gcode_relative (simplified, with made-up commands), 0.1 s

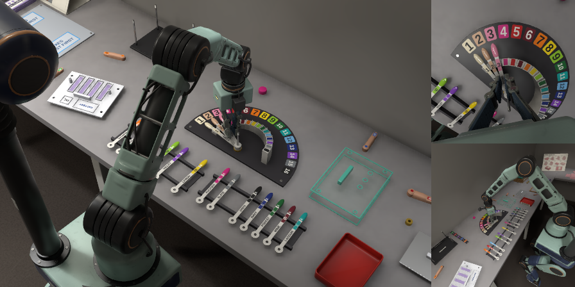R 539 148 41, 0 0 -100, 91 -41 0, 9. Base. Camera -277 -563 1238, 47 45 -76, 69 -72 0

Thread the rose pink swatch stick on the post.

G91 G1 X0.0 Y0.0 Z0.0 A0.0 B0.0 C0.0 S23.1
